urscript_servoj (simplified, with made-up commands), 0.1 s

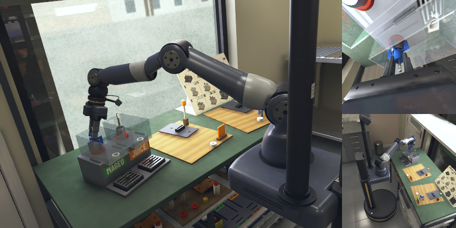R joints -28 69 27 18 74 -65, 647 385 187, 1 35 -94, -100 2 0, 22. Torso joints 586. Base. Camera -348 718 620, 75 -55 -37, -62 -77 -13
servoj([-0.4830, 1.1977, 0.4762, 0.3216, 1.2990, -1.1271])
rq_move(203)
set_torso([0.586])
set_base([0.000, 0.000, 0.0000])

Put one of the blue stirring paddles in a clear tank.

servoj([-0.4821, 1.1964, 0.4789, 0.3214, 1.2991, -1.1280])
rq_move(168)
